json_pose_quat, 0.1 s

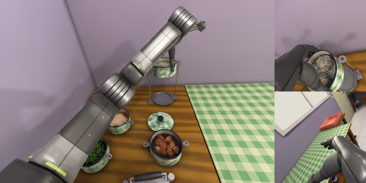R 322 -427 1052, 77 59 -26, 61 -79 5, 96, tips 15 -12 123, 21 106 124, 4 106 125, -13 107 122, -28 104 102. L 705 228 1000, 3 5 -100, -65 -76 -5, 96, tips 16 19 119, 21 -107 123, 5 -106 126, -13 -104 123, -28 -106 100. Base. Head 30 28. Camera 166 45 1264, 67 45 -60, 49 -86 -9
{"right": {"position": [0.322, -0.427, 1.052], "rotation": [0.181, -0.745, -0.271, -0.582], "gripper": 0.096, "thumb": [0.015, -0.012, 0.123], "index": [0.021, 0.106, 0.124], "middle": [0.004, 0.106, 0.125], "ring": [-0.013, 0.107, 0.122], "little": [-0.028, 0.104, 0.102]}, "left": {"position": [0.705, 0.228, 1.000], "rotation": [0.027, -0.937, 0.348, -0.005], "gripper": 0.096, "thumb": [0.016, 0.019, 0.119], "index": [0.021, -0.107, 0.123], "middle": [0.005, -0.106, 0.126], "ring": [-0.013, -0.104, 0.123], "little": [-0.028, -0.106, 0.100]}, "base": [0.000, 0.000, 0.000], "head": [0.527, 0.485]}

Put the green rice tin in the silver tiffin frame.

{"right": {"rotation": [0.180, -0.745, -0.272, -0.583]}, "left": {"rotation": [0.030, -0.937, 0.348, -0.001], "thumb": [0.011, 0.007, 0.122], "index": [0.019, -0.091, 0.126], "middle": [0.006, -0.092, 0.127], "ring": [-0.011, -0.097, 0.124], "little": [-0.028, -0.106, 0.101]}, "head": [0.526, 0.485]}
